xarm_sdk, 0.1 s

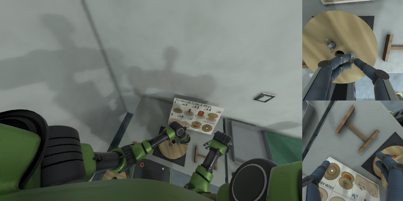R 352 -422 188, 0 0 -100, -56 83 0, 112, tips 0 -65 145, 12 64 147, -12 64 147. L 328 -184 160, 0 0 -100, -27 -96 0, 5, tips 0 12 145, 12 -11 147, -12 -11 146. Base. Camera 102 9 1033, 55 9 -83, 15 -99 0
right.set_servo_cartesian([352.1, -421.8, 187.8, 179.8, -0.1, -146.0])
right.set_gripper_position(753)
right.move_thumb(0.0, -65.0, 145.5)
right.move_index(11.5, 63.8, 146.8)
right.move_middle(-11.5, 63.8, 146.9)
left.set_servo_cartesian([328.1, -183.9, 159.6, 180.0, -0.1, -15.8])
left.set_gripper_position(36)
left.move_thumb(0.0, 11.5, 145.1)
left.move_index(11.5, -10.8, 146.6)
left.move_middle(-11.5, -10.9, 146.5)
base.move(0.0, 0.0, 0.0)

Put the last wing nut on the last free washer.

right.set_gripper_position(756)
right.move_thumb(0.0, -64.8, 145.9)
right.move_index(11.5, 63.9, 146.7)
right.move_middle(-11.5, 63.9, 146.9)
left.set_servo_cartesian([328.0, -183.5, 157.9, 179.9, -0.1, -15.8])
left.set_gripper_position(0)
left.move_thumb(0.0, 3.4, 142.1)
left.move_index(11.5, -5.4, 144.4)
left.move_middle(-11.5, -5.6, 144.4)
